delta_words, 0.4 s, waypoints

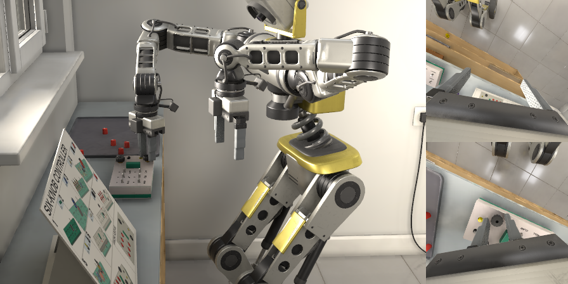R -183 647 1739, 0 100 -1, 66 -1 -75, 33. L 41 487 1374, 0 100 0, 34 0 -94, 110. Base. Camera 710, 0 33 94, 100 -1 0

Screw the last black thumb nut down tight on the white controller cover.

R right 0 ccw 32 close 33 L right 0 B500500500
